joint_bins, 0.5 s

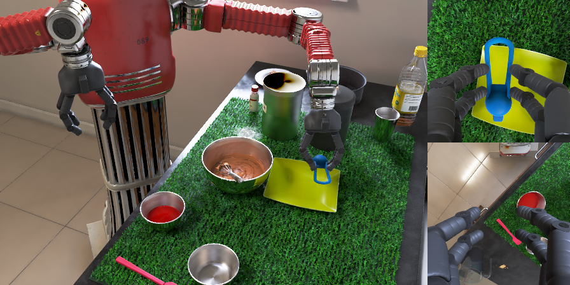R joints 112 37 -86 102 108 -102 -23, 469 -152 1136, 0 0 -100, 0 100 0, 46, tips 18 -31 147, 18 31 147, -18 31 147, -18 -31 147. L joints 80 65 -76 94 -101 70 -91, 601 399 950, 37 -11 -92, -48 -87 -9, 26, tips 18 21 147, 18 -21 147, -18 -24 147, -18 23 147. Torso joints 428. Camera 1340 -186 1690, -75 28 -60, 36 93 -1

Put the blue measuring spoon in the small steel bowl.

128 128 128 128 128 128 128 94 128 128 128 128 128 128 128 128 128 128 128 128 135 114 134 171 105 139 200 52 128 128 128 128 128 128 128 130 127 128 126 127 128
